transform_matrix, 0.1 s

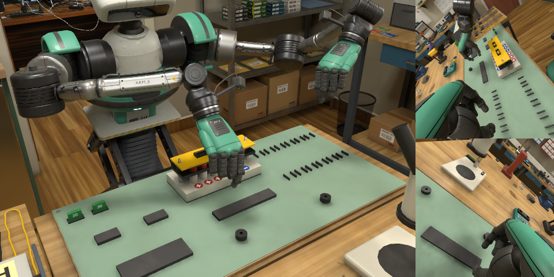R 595 -4 977, -1 -1 -100, 100 2 -1, 19, tips 15 22 124, 16 70 125, 6 43 74, -10 40 66, -21 39 59. L 529 334 1063, 0 1 -100, -20 98 1, 11, tips 15 -29 124, 16 -65 126, 6 -43 74, -10 -40 66, -22 -39 60. Base. Camera 1207 -392 1475, -76 43 -49, 50 87 -3
right matrix: -0.023 1.000 -0.005 0.595 1.000 0.023 -0.006 -0.004 -0.006 -0.006 -1.000 0.977; gripper: 0.019; thumb: 0.015 0.022 0.124; index: 0.016 0.070 0.125; middle: 0.006 0.043 0.074; ring: -0.010 0.040 0.066; little: -0.021 0.039 0.059
left matrix: -0.980 -0.200 0.002 0.529 -0.200 0.980 0.007 0.334 -0.003 0.007 -1.000 1.063; gripper: 0.011; thumb: 0.015 -0.029 0.124; index: 0.016 -0.065 0.126; middle: 0.006 -0.043 0.074; ring: -0.010 -0.040 0.066; little: -0.022 -0.039 0.060
base: 0.000 0.000 0.000

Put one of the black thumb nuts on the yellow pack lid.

right matrix: -0.022 1.000 -0.002 0.618 1.000 0.022 -0.005 -0.010 -0.005 -0.002 -1.000 0.971; gripper: 0.015; thumb: 0.015 0.027 0.123; index: 0.016 0.065 0.124; middle: 0.007 0.043 0.074; ring: -0.010 0.040 0.065; little: -0.021 0.039 0.058
left matrix: -0.980 -0.200 0.001 0.529 -0.200 0.980 0.007 0.334 -0.003 0.007 -1.000 1.063; index: 0.015 -0.065 0.126; little: -0.021 -0.039 0.059
